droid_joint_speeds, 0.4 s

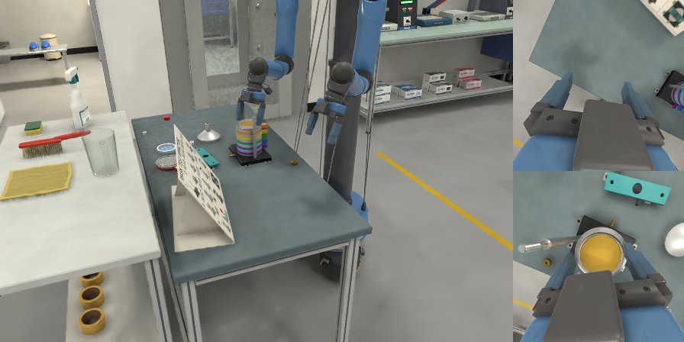R joints -21 2 108 -5 -90 12, 493 -80 163, 34 3 -94, 13 -99 1, 93. L joints 17 9 109 11 -94 -22, 548 319 225, 43 -6 -90, -14 -99 0, 93. Torso joints 779. Base. Camera 1663 1076 822, -63 -61 -48, -68 73 -2

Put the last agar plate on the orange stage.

[-0.26, -0.20, 0.41, -0.09, -0.20, 0.24, 0.01, 0.02, -0.01, 0.02, 0.01, -0.01, -0.01, 0.01, 0.000, 0.001, -0.001, -0.004]
